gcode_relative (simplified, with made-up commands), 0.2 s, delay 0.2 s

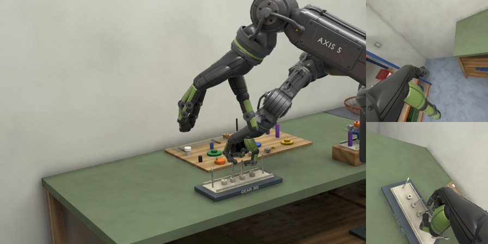R 451 -160 911, 3 2 -100, 98 -20 3, 11, tips 17 28 106, 18 65 108, 6 44 71, -10 40 63, -22 40 56. L 312 476 1224, 0 0 -100, -100 0 0, 96, tips 15 12 123, 21 -106 124, 4 -106 125, -13 -107 122, -28 -104 102. Base. Camera 6 1472 1517, 34 -90 -26, -94 -34 -6

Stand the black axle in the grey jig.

T1 G91 G1 X0.9 Y0.0 Z20.2 A0.0 B0.0 C0.0 S9.5
T1 M100 (ring) 0.0 0.1 1.7
